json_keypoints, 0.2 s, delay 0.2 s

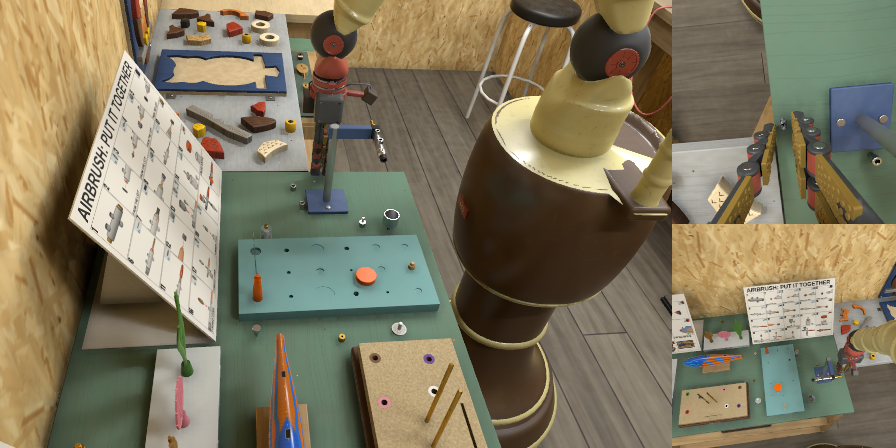R 516 -49 32, 0 0 -100, 1 100 0, 18. Base. Camera 634 854 713, -13 -72 -68, -99 9 10
{"arm": {"points": [516.5, -49.2, 152.0, 516.3, -68.1, 32.0, 516.6, -30.2, 32.0]}, "base": [0.0, 0.0, 0.000]}

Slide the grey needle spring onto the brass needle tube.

{"arm": {"points": [516.7, -48.9, 151.7, 516.3, -62.5, 31.7, 516.5, -35.5, 31.7]}}
